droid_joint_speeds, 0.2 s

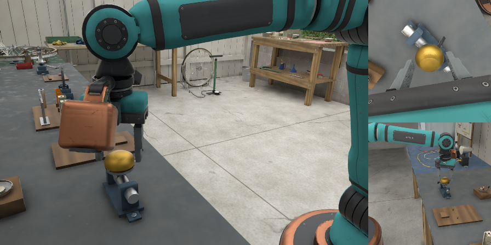R joints -48 15 83 0 82 -71, 568 555 100, 0 0 -100, -88 -47 0, 65. Camera 230 903 356, 46 -81 -37, -87 -50 2

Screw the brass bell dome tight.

[-0.01, 0.00, 0.01, -0.01, -0.02, -2.06, 0.41]
